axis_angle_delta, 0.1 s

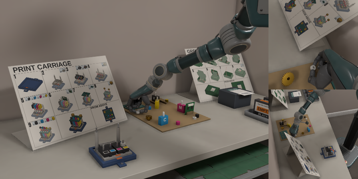R 554 -383 10, 1 -1 -100, 96 27 1, 5, tips 17 32 106, 18 60 108, 6 43 71, -10 40 63, -21 39 57. Base. Camera 53 692 445, 42 -87 -26, -90 -44 1

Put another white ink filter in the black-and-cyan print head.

position: -0.1 0.9 3.1; rotation: 0.17 -0.04 -0.98 2.8; gripper: 0.2; thumb: 0.0 0.2 -0.1; index: 0.0 -0.2 -0.1; middle: 0.0 0.0 -0.1; ring: 0.0 0.1 -0.2; little: 0.0 0.1 -0.2
base: 0.0 0.0 0.0
